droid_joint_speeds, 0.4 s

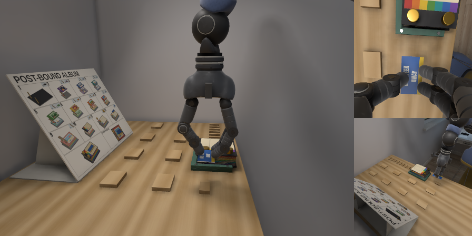R joints 127 34 -119 135 -64 16 -13, 539 -134 97, 0 0 -100, -94 -35 0, 15, tips 0 -19 176, 15 18 178, -15 18 178. Torso joints 594. Base. Camera 347 365 295, 46 -85 -23, -88 -48 -1

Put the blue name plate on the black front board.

[0.14, 0.37, -0.19, -0.06, -0.14, 0.04, -0.48, 1.00, 0.000, 0.000, 0.000, 0.000, 0.000, 0.000, 0.000, 0.000, 0.000, -0.002, 0.000, 0.000, 0.000]
